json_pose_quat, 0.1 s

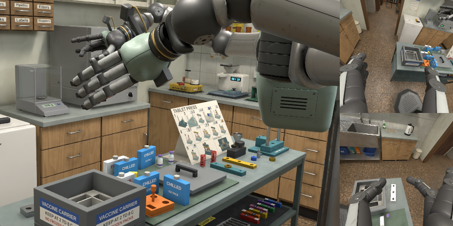R 729 -237 559, 56 66 -50, 82 -52 24, 45, tips 0 -32 145, 23 103 129, 0 31 147, -23 103 129. L 381 379 567, 73 -45 -52, -44 -89 14, 126, tips 0 76 145, 23 -74 147, 0 -74 147, -23 -74 147. Base. Camera 87 1114 678, 24 -95 -20, -97 -25 5
{"right": {"position": [0.729, -0.237, 0.559], "rotation": [0.143, -0.729, -0.470, -0.477], "gripper": 0.045, "thumb": [0.000, -0.032, 0.145], "index": [0.023, 0.103, 0.129], "middle": [0.000, 0.031, 0.147], "ring": [-0.023, 0.103, 0.129]}, "left": {"position": [0.381, 0.379, 0.567], "rotation": [0.171, 0.857, -0.167, 0.457], "gripper": 0.126, "thumb": [0.000, 0.076, 0.145], "index": [0.023, -0.074, 0.147], "middle": [0.000, -0.074, 0.147], "ring": [-0.023, -0.074, 0.147]}, "base": [0.000, 0.000, 0.000]}

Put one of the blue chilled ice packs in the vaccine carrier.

{"right": {"position": [0.767, -0.290, 0.526], "rotation": [0.071, -0.773, -0.398, -0.489], "index": [0.023, 0.103, 0.130], "ring": [-0.023, 0.103, 0.130]}, "left": {"position": [0.380, 0.379, 0.567]}}
